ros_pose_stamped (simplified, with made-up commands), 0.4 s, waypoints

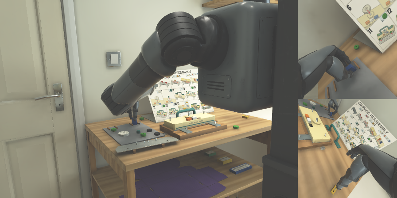R 500 -437 124, 0 0 -100, 85 53 -1, 96, tips 16 -9 123, 29 103 124, 6 103 125, -18 103 121. L 712 70 47, 1 1 -100, -98 19 0, 24, tips 17 -26 123, 25 -67 125, 6 -67 125, -13 -40 66. Base. Camera -366 546 356, 87 -46 -18, -47 -88 -4
right_pose: {position: {x: 0.4996, y: -0.4372, z: 0.1242}, orientation: {x: -0.487, y: -0.873, z: 0.002, w: 0.002}}
right_gripper: {position: 0.0958}
right_thumb: {thumb_x: 0.0162, thumb_y: -0.0092, thumb_z: 0.1230}
right_index: {index_x: 0.0288, index_y: 0.1030, index_z: 0.1244}
right_middle: {middle_x: 0.0056, middle_y: 0.1032, middle_z: 0.1245}
right_ring: {ring_x: -0.0177, ring_y: 0.1034, ring_z: 0.1207}
left_pose: {position: {x: 0.7117, y: 0.0699, z: 0.0469}, orientation: {x: -0.635, y: 0.772, z: 0.003, w: 0.006}}
left_gripper: {position: 0.0244}
left_thumb: {thumb_x: 0.0168, thumb_y: -0.0262, thumb_z: 0.1234}
left_index: {index_x: 0.0253, index_y: -0.0668, index_z: 0.1251}
left_middle: {middle_x: 0.0056, middle_y: -0.0675, middle_z: 0.1246}
left_ring: {ring_x: -0.0131, ring_y: -0.0399, ring_z: 0.0662}
base: {forward: 0.0000, left: 0.0000, turn_left: 0.000}

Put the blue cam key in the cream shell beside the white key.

right_pose: {position: {x: 0.4993, y: -0.4370, z: 0.1241}, orientation: {x: -0.487, y: -0.873, z: 0.002, w: 0.002}}
right_gripper: {position: 0.0950}
right_thumb: {thumb_x: 0.0164, thumb_y: -0.0091, thumb_z: 0.1231}
right_index: {index_x: 0.0286, index_y: 0.1029, index_z: 0.1244}
right_middle: {middle_x: 0.0056, middle_y: 0.1033, middle_z: 0.1245}
right_ring: {ring_x: -0.0174, ring_y: 0.1040, ring_z: 0.1206}
left_pose: {position: {x: 0.7116, y: 0.0699, z: 0.0471}, orientation: {x: -0.635, y: 0.772, z: 0.003, w: 0.006}}
left_gripper: {position: 0.0099}
left_thumb: {thumb_x: 0.0168, thumb_y: -0.0316, thumb_z: 0.1234}
left_index: {index_x: 0.0241, index_y: -0.0579, index_z: 0.1245}
left_middle: {middle_x: 0.0056, middle_y: -0.0591, middle_z: 0.1247}
left_ring: {ring_x: -0.0133, ring_y: -0.0400, ring_z: 0.0660}
base: {forward: -0.0004, left: 0.0000, turn_left: 0.000}
